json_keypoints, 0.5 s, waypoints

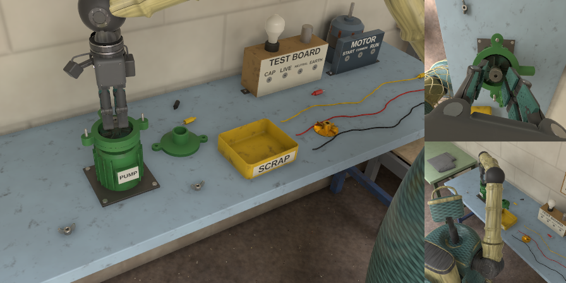R 744 221 968, 0 0 -100, 81 -58 0, 38. Camera 108 717 1519, 47 -63 -62, -78 -63 5
{"arm": {"points": [743.9, 220.9, 1088.4, 720.6, 237.7, 968.3, 767.8, 204.2, 968.4]}}

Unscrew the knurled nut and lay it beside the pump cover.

{"arm": {"points": [743.9, 220.5, 1080.3, 731.5, 230.0, 960.3, 757.5, 211.5, 960.4]}}
